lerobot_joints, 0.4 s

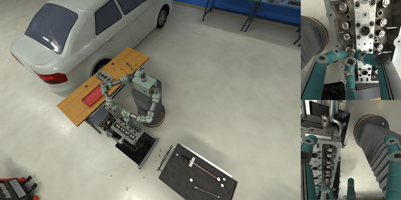R joints 97 35 -87 102 144 -116 -59, 465 -144 1025, -12 8 -99, -96 25 14, 142, tips 0 -82 146, 71 41 147, -71 41 147. L joints 81 20 -70 98 127 -138 -31, 526 77 985, 14 4 -99, 90 41 15, 16, tips 0 17 145, 14 -8 145, -13 -8 144. Torso joints 362. Base. Camera 748 730 2515, -36 -34 -87, -57 82 -9
{"right_j1.pos": 97.4, "right_j2.pos": 35.5, "right_j3.pos": -86.8, "right_j4.pos": 101.6, "right_j5.pos": 144.1, "right_j6.pos": -115.7, "right_j7.pos": -59.1, "right_grip.pos": 100, "right_thumb_x.pos": 0.0, "right_thumb_y.pos": -82.3, "right_thumb_z.pos": 146.3, "right_index_x.pos": 71.1, "right_index_y.pos": 40.9, "right_index_z.pos": 147.1, "right_middle_x.pos": -71.2, "right_middle_y.pos": 41.2, "right_middle_z.pos": 147.0, "left_j1.pos": 80.8, "left_j2.pos": 20.2, "left_j3.pos": -69.9, "left_j4.pos": 97.7, "left_j5.pos": 126.7, "left_j6.pos": -138.0, "left_j7.pos": -30.8, "left_grip.pos": 11, "left_thumb_x.pos": 0.0, "left_thumb_y.pos": 16.7, "left_thumb_z.pos": 144.9, "left_index_x.pos": 14.4, "left_index_y.pos": -7.8, "left_index_z.pos": 144.8, "left_middle_x.pos": -13.2, "left_middle_y.pos": -7.9, "left_middle_z.pos": 144.3, "t1.pos": 362.0, "forward.pos": 0.0, "left.pos": 0.0, "turn_left.pos": 0.0}

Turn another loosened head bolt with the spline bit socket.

{"right_j1.pos": 97.3, "right_j2.pos": 35.4, "right_j3.pos": -86.8, "right_j4.pos": 101.5, "right_j5.pos": 144.1, "right_j6.pos": -115.8, "right_j7.pos": -59.1, "right_grip.pos": 100, "right_thumb_x.pos": 0.0, "right_thumb_y.pos": -82.3, "right_thumb_z.pos": 146.3, "right_index_x.pos": 70.3, "right_index_y.pos": 40.5, "right_index_z.pos": 147.1, "right_middle_x.pos": -71.2, "right_middle_y.pos": 41.2, "right_middle_z.pos": 147.0, "left_j1.pos": 81.3, "left_j2.pos": 21.0, "left_j3.pos": -71.0, "left_j4.pos": 97.7, "left_j5.pos": 125.7, "left_j6.pos": -135.1, "left_j7.pos": -24.2, "left_grip.pos": 9, "left_thumb_x.pos": 0.0, "left_thumb_y.pos": -8.8, "left_thumb_z.pos": 129.2, "left_index_x.pos": -15.0, "left_index_y.pos": 10.9, "left_index_z.pos": 120.8, "left_middle_x.pos": 15.1, "left_middle_y.pos": 9.0, "left_middle_z.pos": 121.6, "t1.pos": 361.8, "forward.pos": 0.1, "left.pos": 0.0, "turn_left.pos": 0.0}
